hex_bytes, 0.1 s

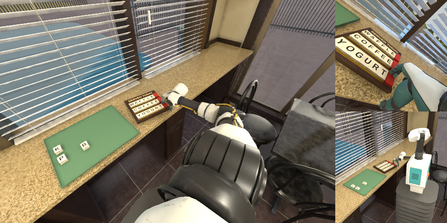R -5 628 671, -2 100 3, -55 -4 83, 78, tips 15 0 125, 24 95 126, 6 91 125, -10 40 66, -21 39 59. Base. Head -56 46. Camera 677, 0 72 70, 100 0 0

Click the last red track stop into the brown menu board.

7F981C7A08008008000008008008008007D080A80381B7F9800800800800800800800800800800800
